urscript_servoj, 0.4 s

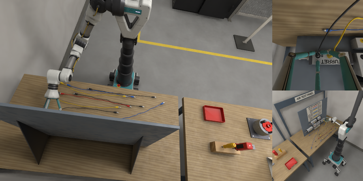R joints 5 26 2 99 24 -43 -58, 690 -435 918, 87 2 -48, 23 87 44, 30, tips 0 -17 200, 15 8 199, -27 16 201. Torso joints 456. Base. Camera 911 23 1964, -45 7 -89, -10 99 13
servoj([0.0815, 0.4544, 0.0288, 1.7357, 0.4247, -0.7424, -1.0039])
rq_move(211)
set_thumb([0.000, -0.017, 0.200])
set_index([0.015, 0.008, 0.199])
set_middle([-0.027, 0.016, 0.201])
set_torso([0.456])
set_base([0.000, 0.000, 0.0000])

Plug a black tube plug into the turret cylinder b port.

servoj([-0.0279, 0.3894, 0.0631, 1.6861, 0.4398, -0.3625, -1.1015])
rq_move(216)
set_thumb([0.000, -0.020, 0.200])
set_index([0.017, 0.010, 0.200])
set_middle([-0.016, 0.010, 0.200])
set_base([0.000, 0.000, -0.0003])
